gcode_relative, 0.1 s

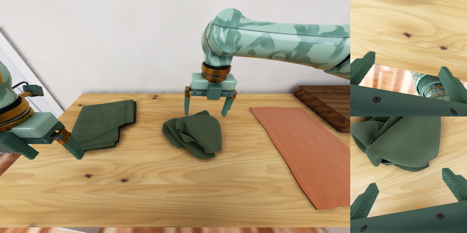R 520 -98 975, 0 1 -100, -3 -100 -1, 110. L 378 301 957, 0 0 -100, 0 -100 0, 110. Base. Head 0 43. Camera 211 0 1240, 73 0 -68, 0 -100 0

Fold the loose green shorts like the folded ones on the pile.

T1 G91 G1 X-13.3 Y-0.8 Z-13.3 A0.0 B0.0 C0.0 S94.0
